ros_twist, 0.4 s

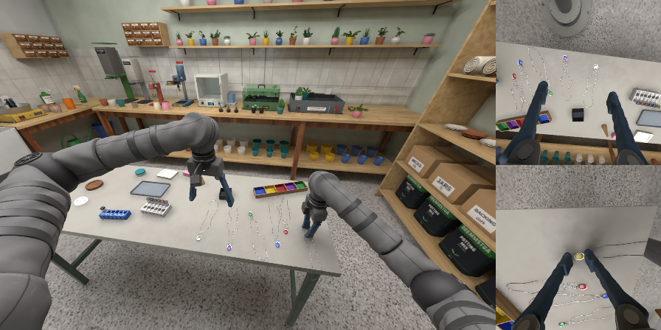R 563 -145 20, 0 0 -100, -98 -19 0, 26. L 481 218 210, 0 0 -100, 0 100 0, 124. Camera 107 17 625, 81 16 -56, 19 -98 0

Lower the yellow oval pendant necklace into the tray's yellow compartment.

right_twist: {linear: {x: -0.008, y: 0.000, z: -0.013}, angular: {x: 0.00, y: 0.01, z: -0.01}}
right_gripper: {position: 0.026}
left_twist: {linear: {x: 0.000, y: 0.000, z: 0.000}, angular: {x: 0.00, y: 0.00, z: 0.00}}
left_gripper: {position: 0.124}
